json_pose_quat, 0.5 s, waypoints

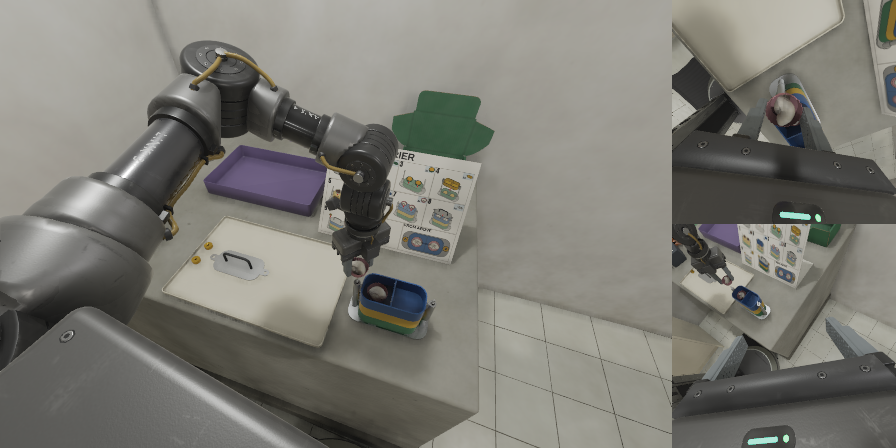R 433 -313 426, 45 55 -71, 77 -63 0, 110. L 485 149 173, 0 0 -100, 81 -59 0, 47. Base. Camera 123 34 707, 62 29 -73, 43 -90 0
{"right": {"position": [0.433, -0.313, 0.426], "rotation": [0.165, -0.835, -0.395, -0.346], "gripper": 0.110}, "left": {"position": [0.485, 0.149, 0.173], "rotation": [0.001, -0.892, -0.452, -0.002], "gripper": 0.047}, "base": [0.000, 0.000, 0.000]}

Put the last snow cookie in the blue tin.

{"left": {"position": [0.492, 0.036, 0.190], "rotation": [-0.001, -0.897, -0.442, -0.001], "gripper": 0.045}}
